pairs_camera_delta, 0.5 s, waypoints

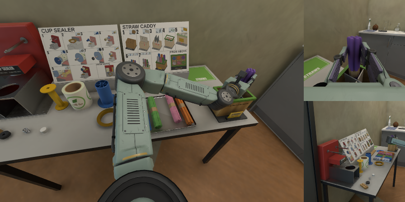R 461 -116 593, 77 -46 44, 64 55 -54, 37. Base. Camera 550, 0 -70 -72

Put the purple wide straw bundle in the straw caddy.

position x=-1 y=-1 z=-2 grip=-2 | base forward=+0 left=+0 turn_left=+0.0
